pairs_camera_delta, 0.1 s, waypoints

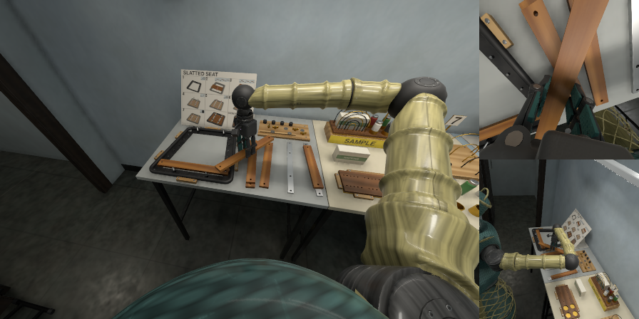R 31 -44 765, 7 75 65, 64 47 -61, 38. Base. Head -18 45. Camera 593, 0 -71 -71

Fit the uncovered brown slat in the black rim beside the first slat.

position x=-95 y=-3 z=+4 rotation rx=-2.6 ry=+18.3 rz=+16.4 grip=-10 | base forward=+0 left=+0 turn_left=+0.0 | head pan=+1.0 tilt=+0.0
